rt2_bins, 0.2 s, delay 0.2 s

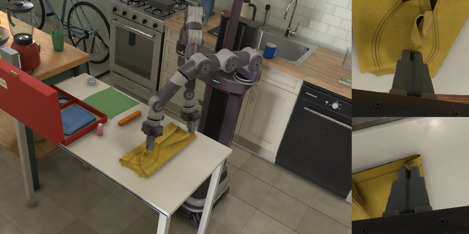R 308 63 841, -1 27 -96, 0 96 27, 5. L 607 13 878, 22 9 -97, 0 100 10, 4. Base. Camera 1723 818 2048, -70 -43 -58, -59 80 12

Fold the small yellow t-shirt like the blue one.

0 128 128 128 128 128 128 244 128 128 128 128 128 128 241 128 128 128
